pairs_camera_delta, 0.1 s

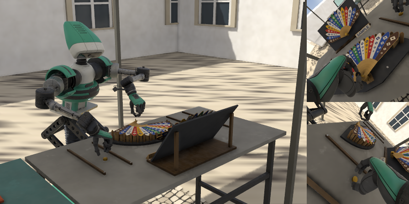R -251 244 1724, 1 96 28, 64 -22 73, 33, tips 15 23 124, 23 71 125, 6 71 125, -10 40 66, -21 39 60. L -102 87 2095, 2 96 28, -65 -21 73, 4, tips 18 -32 107, 18 -60 108, 7 -44 69, -10 -41 61, -21 -40 55. Base. Camera 757, -1 -96 -28

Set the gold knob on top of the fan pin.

R: position x=+9 y=+18 z=+0 rotation rx=+0.0 ry=-0.2 rz=+0.0 grip=-1 thumb thumb_x=+0 thumb_y=+0 thumb_z=+0 index index_x=+0 index_y=-1 index_z=+0 middle middle_x=+0 middle_y=+0 middle_z=+0 ring ring_x=+0 ring_y=+1 ring_z=-1 little little_x=+0 little_y=+0 little_z=+0 | L: position x=+0 y=+0 z=+0 grip=-3 thumb thumb_x=+0 thumb_y=-2 thumb_z=-1 index index_x=+0 index_y=+3 index_z=-1 middle middle_x=+0 middle_y=+0 middle_z=+0 ring ring_x=+0 ring_y=+0 ring_z=+0 little little_x=+0 little_y=+0 little_z=+0 | base forward=+0 left=+0 turn_left=+0.0
